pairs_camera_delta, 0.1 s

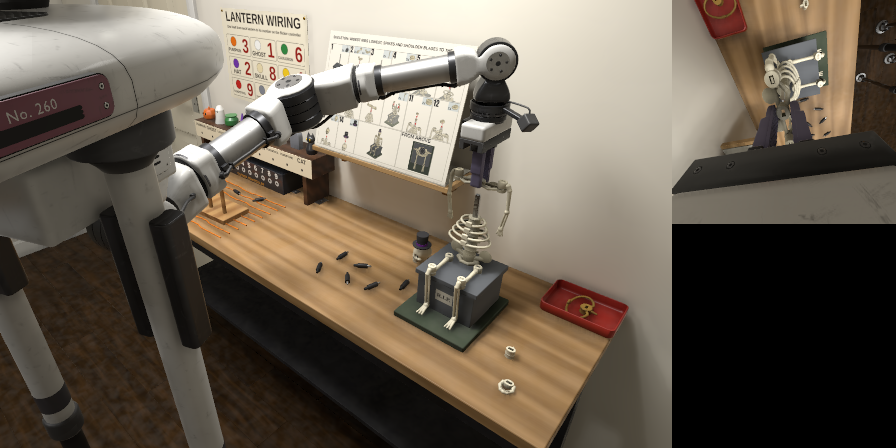R 282 -89 914, 3 87 49, -68 38 -63, 19. Base. Camera 1482, -2 -87 -50

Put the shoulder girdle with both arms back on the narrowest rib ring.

position x=+0 y=+8 z=+6 rotation rx=-0.1 ry=-0.1 rz=+0.1 grip=-8 | base forward=+0 left=+0 turn_left=+0.0
